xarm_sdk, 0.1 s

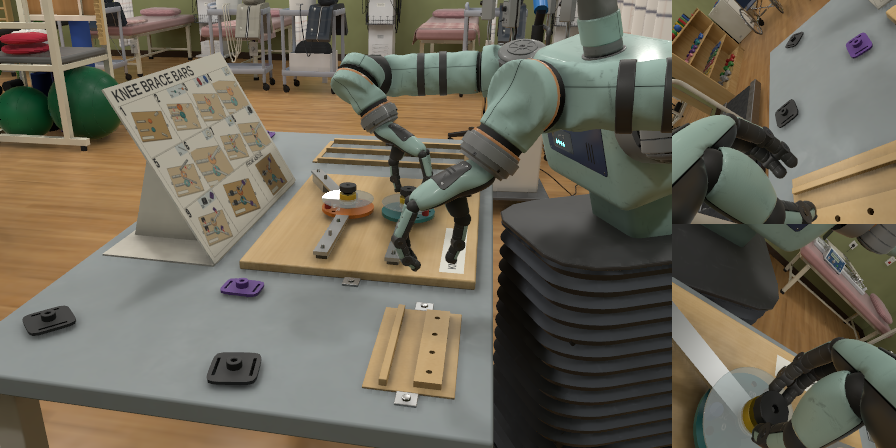R 426 -22 70, 0 0 -100, -69 73 0, 26, tips 12 19 105, 20 58 105, 5 58 106. L 521 361 123, 0 0 -100, -100 0 0, 31, tips 13 -18 104, 20 -61 105, 5 -62 105. Base. Camera 758 996 432, -18 -91 -37, -98 20 -1
right.set_servo_cartesian([426.0, -21.9, 70.5, 179.9, 0.1, -136.6])
right.set_gripper_position(276)
right.move_thumb(12.4, 19.0, 104.7)
right.move_index(20.1, 58.1, 105.4)
right.move_middle(5.3, 57.5, 105.5)
left.set_servo_cartesian([520.9, 361.2, 123.4, 179.7, 0.0, -89.9])
left.set_gripper_position(328)
left.move_thumb(12.5, -17.5, 104.2)
left.move_index(19.9, -60.8, 105.1)
left.move_middle(5.0, -61.7, 105.1)
base.move(0.0, 0.0, 0.0)

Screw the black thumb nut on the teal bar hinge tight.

right.set_servo_cartesian([426.0, -22.9, 70.4, 180.1, -0.1, -156.4])
right.set_gripper_position(86)
right.move_thumb(14.9, 40.4, 98.1)
right.move_index(19.1, 49.4, 102.8)
right.move_middle(5.3, 48.5, 101.5)
left.set_servo_cartesian([520.6, 360.6, 123.8, 179.7, 0.1, -89.9])
left.set_gripper_position(325)
left.move_thumb(12.5, -18.0, 104.3)
left.move_index(19.9, -60.2, 105.5)
left.move_middle(5.0, -61.4, 104.8)
base.move(0.0, -0.1, 0.0)
